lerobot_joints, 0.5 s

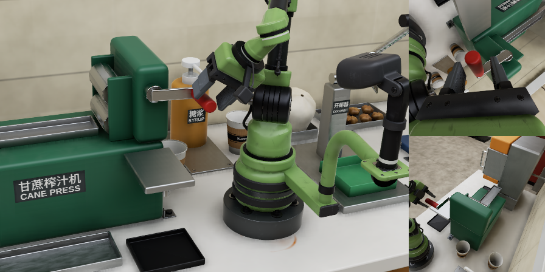R joints -56 -23 137 -67 91 141, 148 23 1183, 47 -42 -78, 86 0 52, 49. Camera 620 1112 1662, -35 -83 -43, -93 37 4
{"j1.pos": -56.5, "j2.pos": -22.8, "j3.pos": 137.4, "j4.pos": -66.6, "j5.pos": 90.6, "j6.pos": 140.5, "grip.pos": 52}

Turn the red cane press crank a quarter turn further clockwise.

{"j1.pos": -63.7, "j2.pos": -23.1, "j3.pos": 120.6, "j4.pos": -75.3, "j5.pos": 114.8, "j6.pos": 124.1, "grip.pos": 100}
